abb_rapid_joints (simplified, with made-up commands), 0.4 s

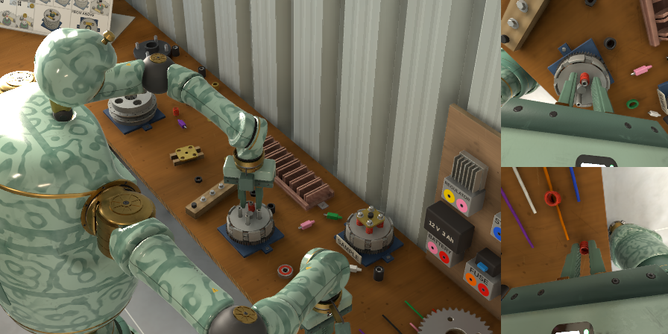R joints 91 89 -103 114 -123 84 92, 364 -457 24, -1 1 -100, -100 0 1, 15. L joints 93 -3 -93 80 117 -104 -18, 447 -88 79, 0 0 -100, 71 -71 0, 26. Torso joints 287. Base. Camera -287 -1234 1363, 41 64 -65, 82 -57 -4
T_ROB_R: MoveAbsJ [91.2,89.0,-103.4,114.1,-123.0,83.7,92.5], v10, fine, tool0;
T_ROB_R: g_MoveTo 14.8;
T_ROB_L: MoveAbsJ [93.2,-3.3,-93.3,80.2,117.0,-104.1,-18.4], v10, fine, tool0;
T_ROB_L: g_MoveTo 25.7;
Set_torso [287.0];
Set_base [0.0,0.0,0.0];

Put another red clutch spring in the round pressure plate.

T_ROB_R: MoveAbsJ [95.4,89.6,-96.6,119.4,-124.4,97.1,82.4], v200, fine, tool0;
T_ROB_R: g_MoveTo 9.4;
T_ROB_L: MoveAbsJ [99.4,2.8,-92.4,86.6,123.7,-106.1,-10.9], v150, fine, tool0;
